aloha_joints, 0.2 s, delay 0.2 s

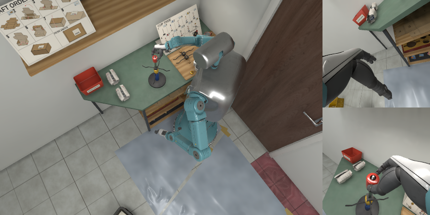R joints 38 26 -40 124 23 -89 80, 471 -73 1136, 14 51 -85, 96 -26 0, 20, tips 16 23 124, 15 70 125, 7 45 63. L joints -46 40 -5 108 -5 -22 44, 189 360 800, 0 0 -100, -100 0 0, 96, tips 15 12 123, 21 -106 124, 4 -106 125. Torso joints 456. Base. Camera -52 740 2586, 19 -31 -93, -89 -46 -3
[-0.795, 0.691, -0.090, 1.884, -0.083, -0.386, 0.772, 1.00, 0.015, 0.012, 0.123, 0.021, -0.106, 0.124, 0.004, -0.106, 0.125, 0.666, 0.457, -0.693, 2.163, 0.407, -1.545, 1.395, 0.21, 0.016, 0.023, 0.124, 0.015, 0.070, 0.125, 0.007, 0.045, 0.063, 0.456, 0.000, 0.000, 0.000]

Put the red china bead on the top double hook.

[-0.793, 0.689, -0.092, 1.879, -0.084, -0.384, 0.771, 1.00, 0.015, 0.012, 0.123, 0.021, -0.106, 0.124, 0.004, -0.106, 0.125, 0.522, 0.489, -0.756, 2.076, 0.287, -1.327, 1.398, 0.05, 0.017, 0.035, 0.122, 0.017, 0.057, 0.122, 0.007, 0.045, 0.063, 0.457, 0.000, 0.000, 0.000]
